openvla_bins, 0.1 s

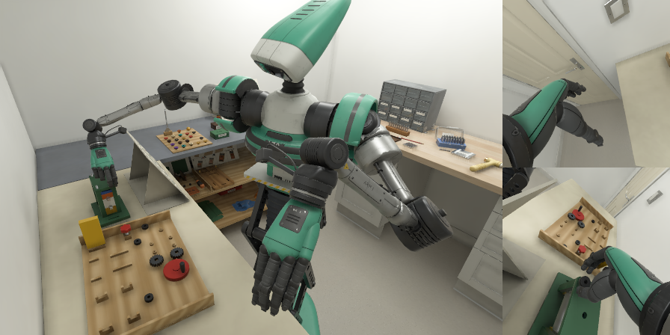R -549 54 1129, -1 88 48, 52 42 -75, 34, tips 14 21 125, 23 70 126, 6 70 125, -10 41 64, -21 39 59. L 45 184 490, -1 87 48, 55 -40 74, 96, tips 15 12 123, 21 -106 124, 4 -106 125, -13 -107 122, -28 -104 102. Base. Camera 1631, 2 -88 -48

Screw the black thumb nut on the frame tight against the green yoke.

132 129 126 128 128 128 58 128 128 128 128 128 128 128 128 128 128 128 128 128 128 128 128 128 128 128 128 128 255 128 128 128 128 128 128 128 128 128 128 128 128 128 128 128 128 128 128
